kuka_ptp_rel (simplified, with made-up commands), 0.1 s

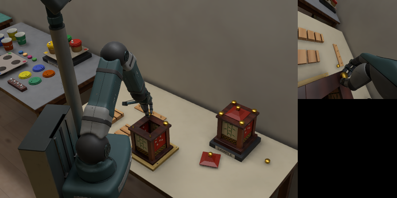R joints -82 44 110 -11 -11, 130 562 187, 12 0 -99, -2 100 0, 15, tips 16 32 124, 24 63 125, 5 61 125. Torso joints 753. Base. Camera 482 -890 1361, -19 79 -59, 98 18 -7

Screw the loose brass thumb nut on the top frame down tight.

PTP_REL {A1 0.27, A2 0.03, A3 -0.01, A4 0.13, A5 3.87}
GRIP(0.1)
